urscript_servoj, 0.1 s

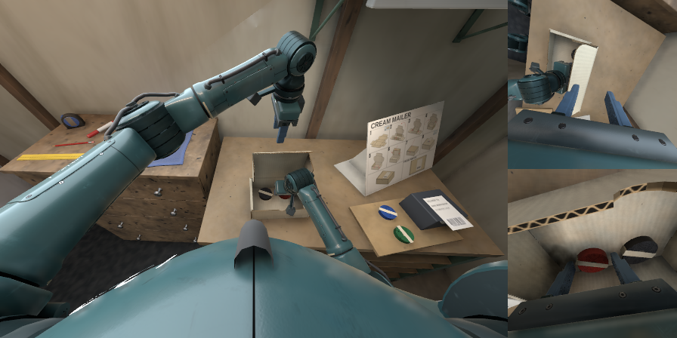R joints 13 5 -22 94 2 -82 20, 493 -129 21, 40 3 -92, -6 100 1, 66. L joints 83 -6 -68 64 64 -104 -21, 523 -74 300, 16 3 -99, 98 9 16, 48. Torso joints 480. Base. Head 0 49. Camera 107 0 605, 66 0 -75, 0 -100 0
servoj([0.2255, 0.0897, -0.3906, 1.6430, 0.0389, -1.4263, 0.3465]) # right
rq_move(102) # right
servoj([1.4483, -0.1090, -1.1931, 1.1106, 1.1142, -1.8162, -0.3641]) # left
rq_move(143) # left
set_torso([0.480])
set_base([0.000, 0.000, 0.0000])
set_head([-0.0001, 0.8503])

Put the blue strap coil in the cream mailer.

servoj([0.2176, 0.0932, -0.3898, 1.7024, 0.0387, -1.4769, 0.3484]) # right
rq_move(90) # right
servoj([1.4483, -0.1085, -1.1930, 1.1125, 1.1142, -1.8167, -0.3631]) # left
set_base([0.000, 0.000, 0.0001])
